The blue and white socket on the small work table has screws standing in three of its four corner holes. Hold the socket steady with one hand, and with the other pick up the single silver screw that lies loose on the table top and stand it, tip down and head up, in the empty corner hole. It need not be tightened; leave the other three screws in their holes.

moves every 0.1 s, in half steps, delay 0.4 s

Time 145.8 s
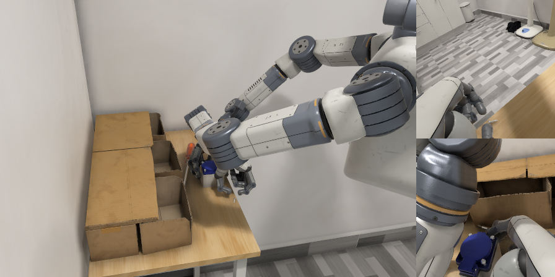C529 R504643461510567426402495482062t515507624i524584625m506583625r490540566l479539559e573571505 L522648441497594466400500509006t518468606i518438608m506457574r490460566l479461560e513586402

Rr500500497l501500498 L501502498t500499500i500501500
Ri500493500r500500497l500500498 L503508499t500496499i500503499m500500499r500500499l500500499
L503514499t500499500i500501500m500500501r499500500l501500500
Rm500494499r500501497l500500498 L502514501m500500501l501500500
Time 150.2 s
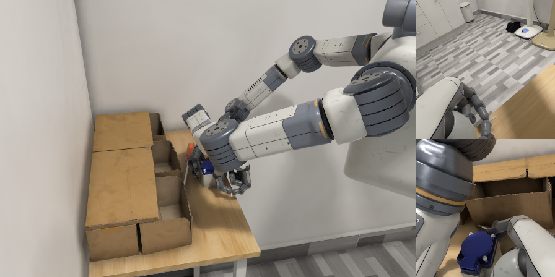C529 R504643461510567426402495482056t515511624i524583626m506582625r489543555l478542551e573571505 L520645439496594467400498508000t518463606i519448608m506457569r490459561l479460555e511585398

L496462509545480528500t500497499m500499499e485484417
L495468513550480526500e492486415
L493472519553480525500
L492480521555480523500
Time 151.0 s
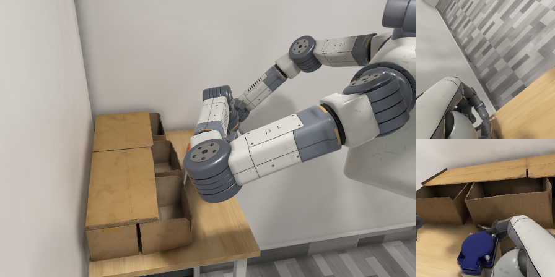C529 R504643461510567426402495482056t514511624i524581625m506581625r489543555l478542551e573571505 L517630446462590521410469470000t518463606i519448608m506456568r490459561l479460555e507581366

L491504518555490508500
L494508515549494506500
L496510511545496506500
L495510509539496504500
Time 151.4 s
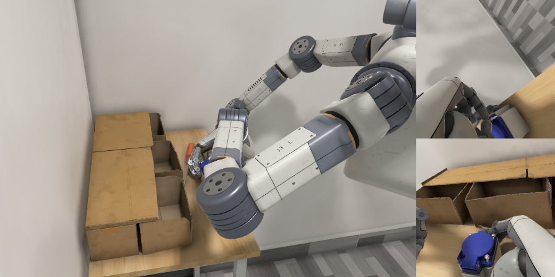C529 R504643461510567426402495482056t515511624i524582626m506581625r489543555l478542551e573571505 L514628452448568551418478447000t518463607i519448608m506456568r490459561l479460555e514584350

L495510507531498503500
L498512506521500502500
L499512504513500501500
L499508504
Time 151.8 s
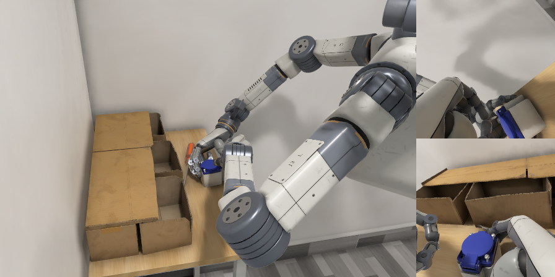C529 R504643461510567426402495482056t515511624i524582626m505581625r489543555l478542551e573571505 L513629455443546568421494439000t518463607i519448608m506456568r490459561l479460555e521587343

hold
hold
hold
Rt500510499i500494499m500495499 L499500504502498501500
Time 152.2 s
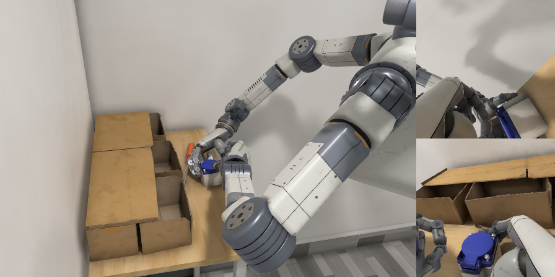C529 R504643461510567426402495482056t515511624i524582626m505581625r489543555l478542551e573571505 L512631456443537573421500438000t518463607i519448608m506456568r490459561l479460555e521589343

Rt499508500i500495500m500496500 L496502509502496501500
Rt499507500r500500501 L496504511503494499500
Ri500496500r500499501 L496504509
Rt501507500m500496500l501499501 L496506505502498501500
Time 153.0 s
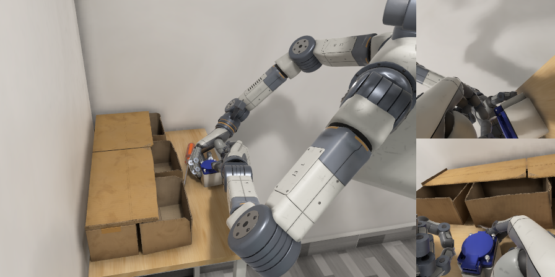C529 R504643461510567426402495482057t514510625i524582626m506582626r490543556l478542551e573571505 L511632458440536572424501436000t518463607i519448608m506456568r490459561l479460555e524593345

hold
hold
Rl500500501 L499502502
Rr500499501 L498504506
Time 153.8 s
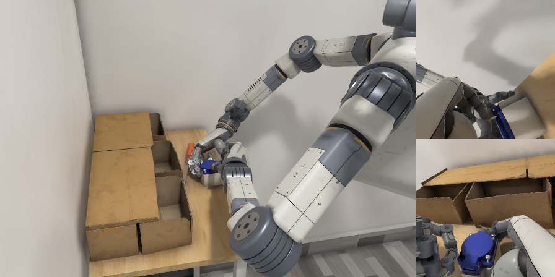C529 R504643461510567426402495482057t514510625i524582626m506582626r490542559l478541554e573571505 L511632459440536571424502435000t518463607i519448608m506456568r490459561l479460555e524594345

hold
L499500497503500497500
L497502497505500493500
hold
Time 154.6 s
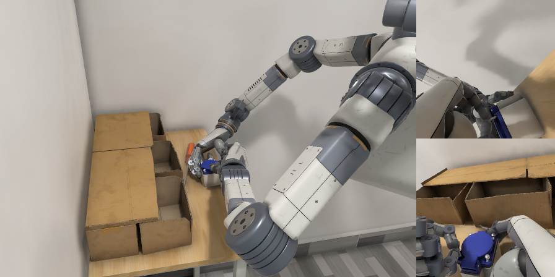C529 R504643461510567426402495482057t516510625i524582626m506582625r490541559l478541554e573571505 L510633459441536572424505435000t518463607i519448608m506456568r490459561l479460555e523593346

L502506501
hold
hold
L500500500
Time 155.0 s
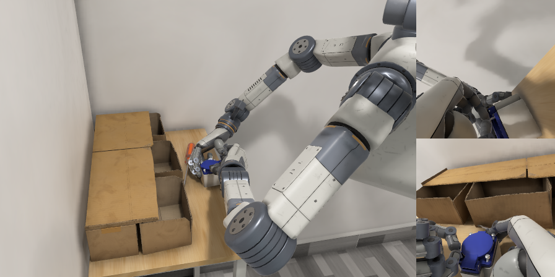C529 R504643461510567426402495482057t515510625i524582626m506582625r490541559l478541554e573571505 L510634459441536572424505435000t518463606i519448608m506456568r490459561l479460555e523593346

hold
Li500501499
Lt500499500i500501500
Lt500501500i500499500
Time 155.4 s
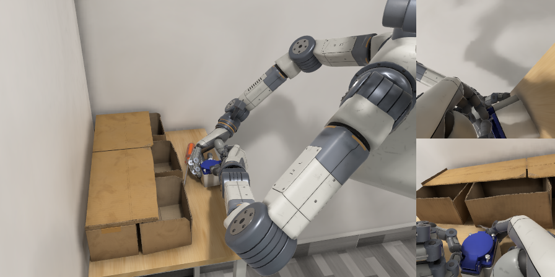C529 R504643461510567426402495482057t515510625i524582626m506582625r490541559l478541554e573571505 L511635459441536572424505435000t517463607i519448608m506456568r490459561l479460555e523593346

Lt500504500i500497500
Lt500506500i499494500
Lt500504500i499493500m500500502r500500502l500500502
Lt500501500
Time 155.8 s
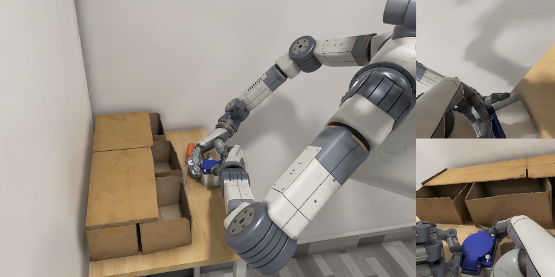C529 R504643461510567426402495482057t515510625i524582626m506582625r490541559l478541554e573571505 L511635459441536572424505435000t517463607i519447608m506456568r490459561l479460555e523593346

Lm500499503
Lm500500502r500500502l500500502
L500498500m500500502
L501496498m500500502r500500502
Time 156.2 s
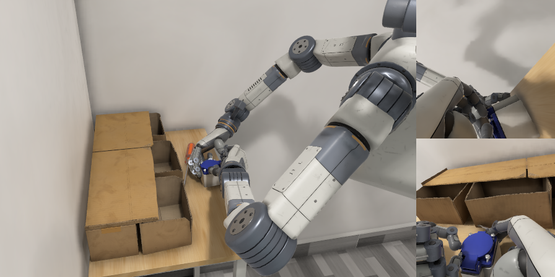C529 R504643461510567426402495482057t515510625i524582626m506582625r490541559l478541554e573571505 L511635459441536572424505435004t517467607i518440608m506456569r490459562l478460557e523593346

L501492496m500500502l500501501
L504490495r500501501
L508484490m500500501
Rt500504500i500497500m500498500 L512478485m500501501r500501501l501500500
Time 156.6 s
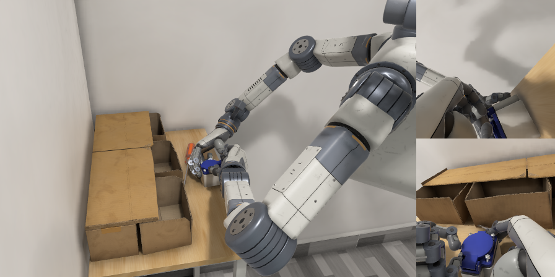C529 R504643461510567426402495482057t515510625i524582626m506582625r490541559l478541554e573571505 L511634459441536572424505435004t517467606i518439608m506456572r490459564l478460559e523593346

Rt500501500i500499500m500499500 L516474480l501500500
Rt500499500i500501500m500501500 L520472476
Rt500497500i500503500m500503500 L523472474
Rt500495500i500505500m500505500 L522472476
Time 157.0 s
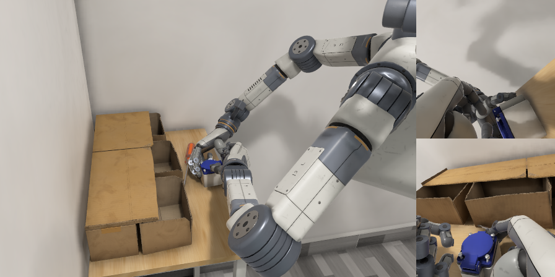C529 R504643461510567426402495482057t515510625i524582626m506582626r490541559l478541554e573571505 L512631457441536572424505435004t517467606i518439608m507456573r490460566l478461559e525592343

Rt500483500i500517500m500517500r500500502l500500502 L520474476
R500498500t501484499i499513500m500517500r500499505 L517478479
R498488510t500491499i500511499 L518482481
R498476521m500504499r500499503l500500502 L515484484
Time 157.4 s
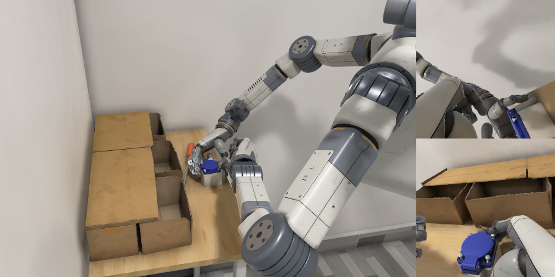C529 R504643461510567426402495482064t515506625i524585626m506585626r490541559l478541554e573571505 L517624451441536572424505435004t517467606i518439608m507457574r490460566l479461559e529591336

R497464531r500500502 L508490490
R495456536i500501500
R495450536l500500501
R495450535r500500501
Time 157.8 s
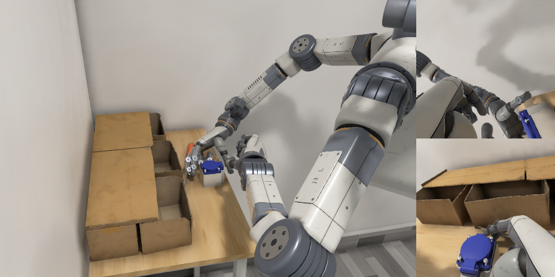C529 R504640464510567426402495482094t515492624i524600625m506601626r490540564l478541556e573569506 L521620447441536572424505435004t517467606i518439608m507457574r490460566l479461559e533588332

R496452528
R495458524l501499501
R497464520
R498472516
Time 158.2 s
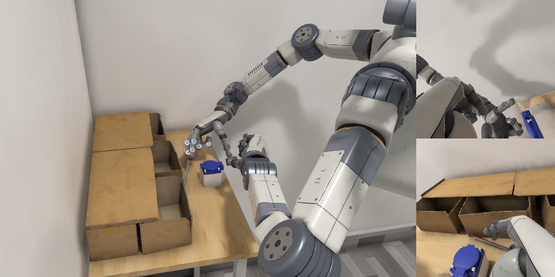C529 R503629471510567426402495482094t515493624i524601625m506601625r490540566l478541558e574562509 L521620446441536572424505435004t517467606i518439608m507457574r490460566l479461559e533588331

R499484508l500499501
hold
hold
hold
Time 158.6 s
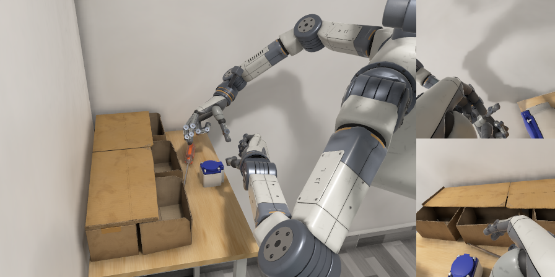C529 R502621476510567426402495482094t515493624i524601625m506601625r490540566l479540559e575556510 L521620446441536572424505435004t517467606i518439608m507457574r490460566l479461559e533588331

hold
hold
hold
hold
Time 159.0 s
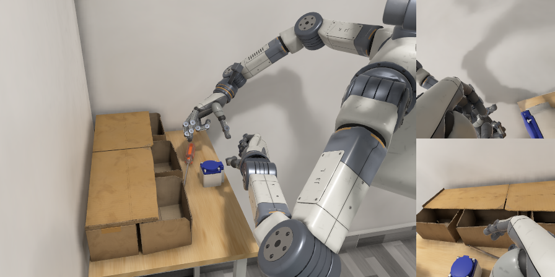C529 R502621476510567426402495482094t515493624i524601625m506601625r490540566l478539560e575556510 L521620446441536572424505435004t517467606i518439608m507457574r490460566l479461559e533588331

hold
hold
hold
hold
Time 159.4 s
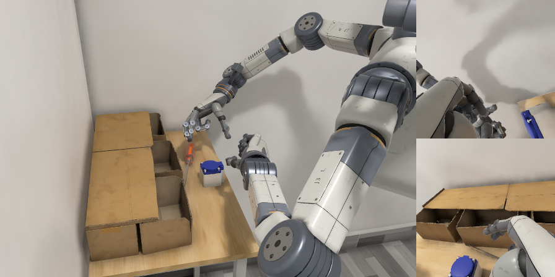C529 R502621476510567426402495482094t515493624i524601625m506601625r490540566l478539560e575556510 L521620446441536572424505435004t517467606i518439608m507457574r490460566l479461559e533588331

done
